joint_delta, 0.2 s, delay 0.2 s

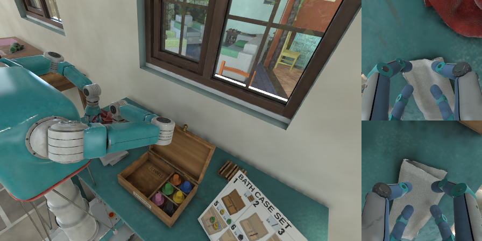R joints 67 32 -79 110 81 -85 -64, 308 -80 97, -19 -2 -98, -89 43 16, 42, tips 0 -28 123, 28 0 123, 0 28 124, -27 0 123. L joints 72 47 -87 117 -97 77 105, 319 161 96, -16 4 -99, 93 34 -14, 42, tips 0 28 123, 28 0 123, 0 -28 123, -28 0 123. Torso joints 512. Base. Camera -80 -699 811, 67 42 -61, 59 -80 10

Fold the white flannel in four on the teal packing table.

R514501473587420505484499t500500500i500500500m500500500r500500500 L504523480588406485427500t500500500i500500500m500500500r500500500 B500500500
